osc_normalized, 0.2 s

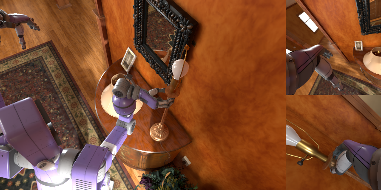R 364 -456 521, 51 -86 -1, -86 -51 -2, 26, tips 7 25 124, 23 65 125, 6 66 125, -10 43 56. L 447 192 635, 0 0 -100, -100 0 0, 96, tips 15 12 123, 21 -106 124, 4 -106 125, -13 -107 122. Camera -82 -401 1246, 50 8 -87, 20 -98 3

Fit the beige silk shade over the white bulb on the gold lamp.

[0.000, -0.001, -0.023, 0.009, -0.002, 0.000, 0.77, -0.019, -0.044, 0.015, 0.004, 0.019, 0.010, 0.002, 0.020, 0.011, 0.000, 0.000, 0.000, 0.000, 0.000, 0.000, 0.000, 0.000, 0.000, -1.00, 0.000, 0.000, 0.000, 0.000, 0.000, 0.000, 0.000, 0.000, 0.000, 0.000, 0.000, 0.000]
